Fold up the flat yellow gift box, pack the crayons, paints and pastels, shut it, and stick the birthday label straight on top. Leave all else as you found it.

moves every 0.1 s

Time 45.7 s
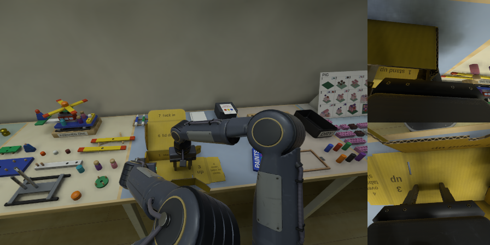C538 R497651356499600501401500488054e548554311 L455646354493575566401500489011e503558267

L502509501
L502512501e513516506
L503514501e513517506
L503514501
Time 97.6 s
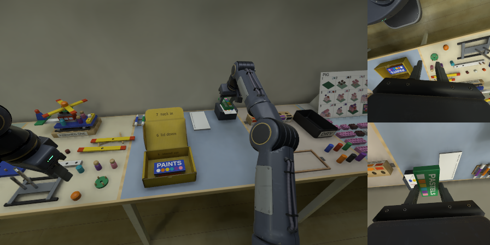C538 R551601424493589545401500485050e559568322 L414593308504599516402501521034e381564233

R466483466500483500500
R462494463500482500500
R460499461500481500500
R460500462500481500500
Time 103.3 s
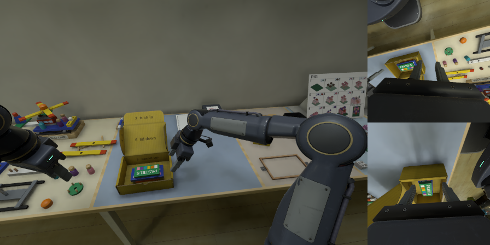C538 R486627346455589493515500401068e570551302 L414593308504599516402501521034e381564233

hold
hold
hold
R501502499 L522498499500508502520
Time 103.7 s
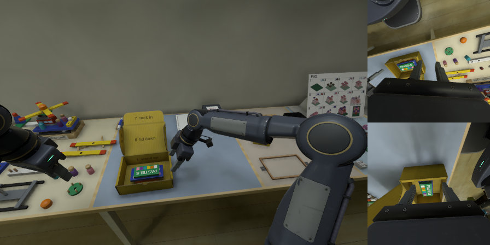C538 R486627346455589493515500401068e569551302 L415593308504599516402501522034e381564233

R502504499 L544496499500516503539e511485516
R503504500 L555495499500519504500e515481520
L552496500500519503540e519479519
L549496503500519503540e525475517
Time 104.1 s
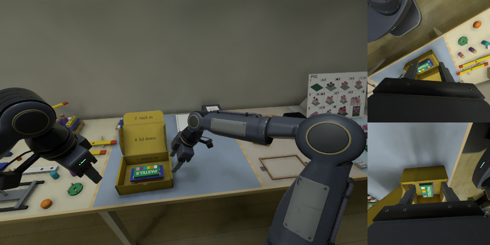C538 R486628346455589493515500401068e569552303 L437592309503599514413495548060e387557240

L545496508500518503540e532472512
L536497514500517503532e543468503
L526498519500515502500e557464491
L518497523501513502504e578461482
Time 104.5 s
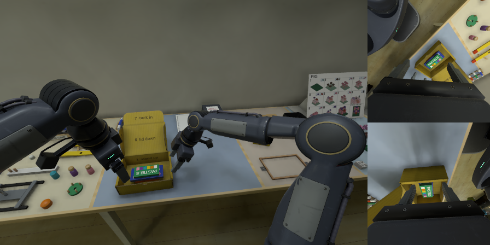C538 R486628346455589493515500401068e569552303 L450591315502599513427493568100e406543242

L511497526501511502500e592466484
L506496529502510502500e587478498
L503500532501509501500e566489517
L503499537501511502500e549496529
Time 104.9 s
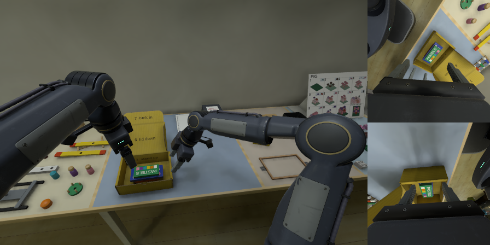C538 R486628346455589493515500401068e569551303 L453590326501599514436490576100e440533241

L503498547501515503500e543501543
L504499554500517503500e537507553
L504499557500517503500e529513558
L503499556501517503500e520517558
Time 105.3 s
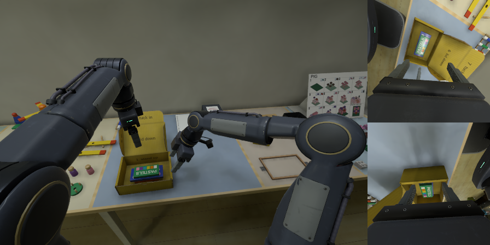C538 R486628346455589493515500401068e569551302 L455590351499599513459488590100e456535262

L503498556501517503500e514522558
L503498556501516503500e509527560
L502499554501515503500e503533560
L500501550501512502500e498537557
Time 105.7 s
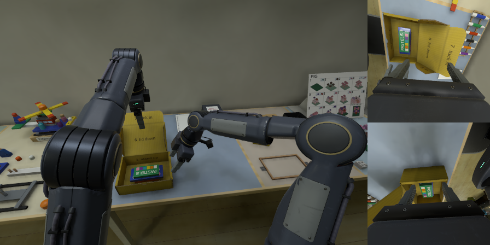C538 R486628346455589493515500401068e569551302 L456590375498599513481487597100e460547287

L497504542501506501500e493539552
L496505535501502501500
L497504520
hold
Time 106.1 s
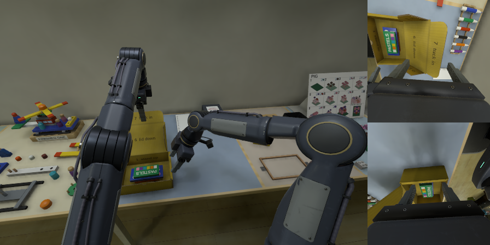C538 R486628346455589493515500401068e569551302 L454593387498599513485487598100e456562305

hold
hold
hold
hold
R499509499500501500503
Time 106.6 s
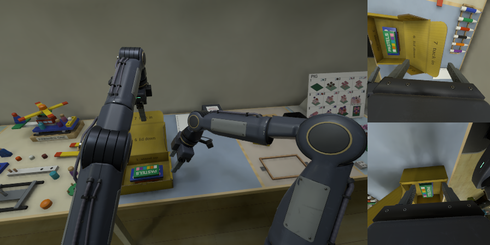C538 R486628346455589493515500401068e569551302 L454592387498599514485486598100e456562306

R499517499 L500502499
R499517499499500500500 L498519505
R500511499 L497536510
R500509499500500500503 L498538509
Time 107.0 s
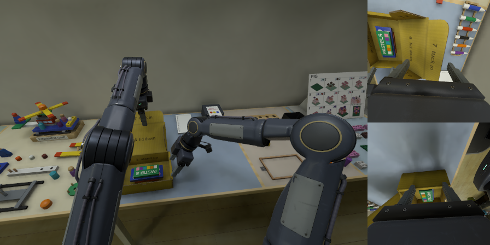C538 R485635346455589493515500401071e569553305 L454603390498599513485486598100e457562305

R500508499 L499527503501500500460
L501509491501500500460
R501509499 L502494480501500500460
L503484477502500500460
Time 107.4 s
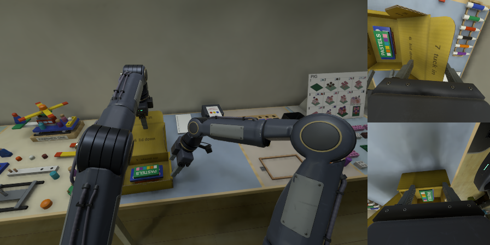C538 R485635346454588493515500401071e569554305 L454604387498599517485483597072e459557301

L503483479501500500460
L503487480499500500460
L503487481499500500460
L503486482500500500460
